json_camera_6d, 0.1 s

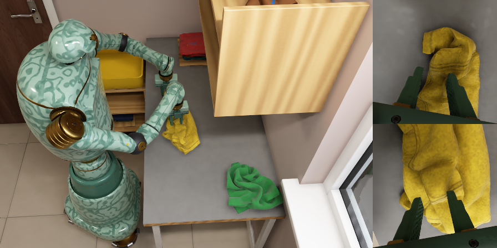R -48 -10 1696, 0 63 78, 98 -14 12, 35. L -100 -158 1833, 0 62 79, 100 -4 3, 34. Base. Camera 2193, 0 -62 -78
{"right": {"position": [-0.048, -0.010, 1.696], "rotation": [-0.184, -0.765, 0.618, 0.983, -0.141, 0.118], "gripper": 0.035}, "left": {"position": [-0.100, -0.158, 1.833], "rotation": [-0.050, -0.786, 0.616, 0.999, -0.041, 0.030], "gripper": 0.034}, "base": [0.000, 0.000, 0.000]}

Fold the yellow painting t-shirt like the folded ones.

{"right": {"position": [-0.048, -0.001, 1.707], "rotation": [-0.191, -0.764, 0.617, 0.982, -0.146, 0.122], "gripper": 0.035}, "left": {"position": [-0.100, -0.148, 1.846], "rotation": [-0.051, -0.786, 0.616, 0.999, -0.042, 0.029], "gripper": 0.034}, "base": [0.000, 0.000, 0.000]}
